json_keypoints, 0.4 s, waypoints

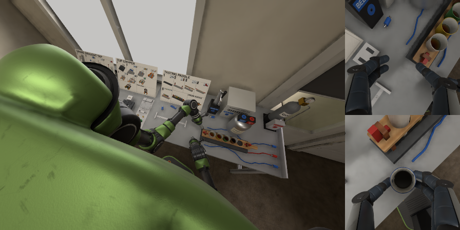R 371 -12 60, 42 -17 -89, -38 -92 0, 41, tips 0 -29 145, 12 29 147, -12 28 146. L 511 52 126, 32 -30 -90, -67 -74 0, 57, tips 0 37 145, 12 -36 146, -12 -37 147. Base. Camera 84 36 990, 37 26 -89, 57 -82 0
{"right": {"points": [321.2, 8.8, 167.3, 382.7, 16.3, 60.2, 359.7, -39.7, 60.1], "thumb": [0.0, -28.9, 145.0], "index": [11.5, 29.4, 146.5], "middle": [-11.5, 28.1, 146.5]}, "left": {"points": [472.0, 87.3, 233.4, 485.0, 23.3, 125.7, 536.6, 80.0, 125.6], "thumb": [0.0, 37.2, 145.4], "index": [11.5, -35.9, 146.3], "middle": [-11.5, -37.2, 146.8]}, "base": [0.0, 0.0, 0.000]}

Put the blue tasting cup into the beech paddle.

{"right": {"points": [328.4, 0.0, 220.0, 387.0, -0.1, 112.8, 369.1, -42.0, 112.8], "thumb": [0.0, -20.7, 143.4], "index": [11.5, 22.5, 144.8], "middle": [-11.5, 22.6, 145.1]}, "left": {"points": [472.1, 87.1, 233.5, 485.0, 23.1, 125.7, 536.9, 80.1, 125.6], "thumb": [0.0, 37.5, 145.4], "index": [11.5, -36.1, 146.4], "middle": [-11.5, -37.0, 146.8]}, "base": [0.0, -0.2, 0.000]}
